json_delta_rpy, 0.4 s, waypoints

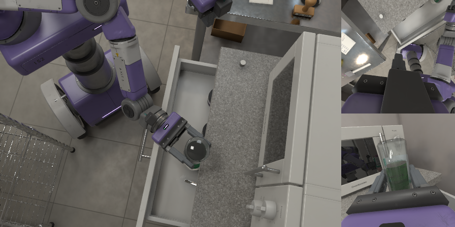R 626 106 235, 95 27 17, 27 -96 -3, 60. L 378 295 371, 0 0 -100, 0 -100 0, 0. Camera 675 -11 1040, -22 14 -97, 56 83 0

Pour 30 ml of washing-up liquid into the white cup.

{"right": {"position": {"x": -0.2, "y": 0.0, "z": 0.7}, "rotation": {"roll": 0.0, "pitch": -0.1, "yaw": 0.0}, "grip": 0.53}, "left": {"position": {"x": -0.3, "y": 0.0, "z": 0.1}, "rotation": {"roll": 0.0, "pitch": -0.1, "yaw": 0.0}}}
